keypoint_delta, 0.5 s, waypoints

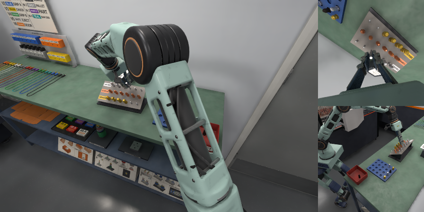R -172 423 661, 15 86 49, -78 41 -47, 13. Base. Camera 562, 0 66 75, 100 0 0

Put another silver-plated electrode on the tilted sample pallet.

R505521513487507494506496505 B500500500
